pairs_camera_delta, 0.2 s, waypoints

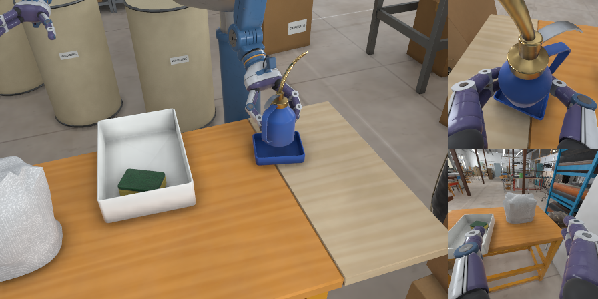R -509 -288 1056, 6 75 -65, -100 1 -7, 126, tips 0 -75 146, 12 74 147, -12 74 147. L 132 -72 1012, 34 91 -22, -92 28 -27, 68, tips 0 46 145, 12 -39 146, -12 -40 146. Camera 1537, -5 -78 -63

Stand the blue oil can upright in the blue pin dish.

R: position x=+0 y=+0 z=+0 rotation rx=+0.0 ry=+0.0 rz=-0.1 index index_x=+0 index_y=+0 index_z=+0 middle middle_x=+0 middle_y=+0 middle_z=+0 | L: position x=+0 y=+2 z=+1 rotation rx=+0.0 ry=-0.1 rz=+0.0 grip=-15 thumb thumb_x=+0 thumb_y=-39 thumb_z=-10 index index_x=+0 index_y=+31 index_z=-7 middle middle_x=+0 middle_y=+31 middle_z=-7
